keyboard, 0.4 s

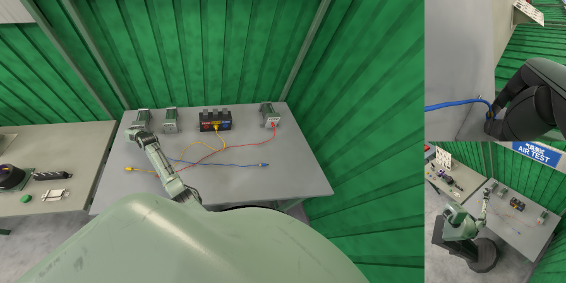R -431 733 583, -6 58 81, -100 0 -7, 1, tips 19 44 147, 21 73 150, 8 54 76, -14 51 68. Base. Head 43 54. Camera 790, 0 81 58, 100 0 0

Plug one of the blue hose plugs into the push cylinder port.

> a2 s2 x1 thumb -7 -44 22 index -10 48 27 B 0 0 0.1
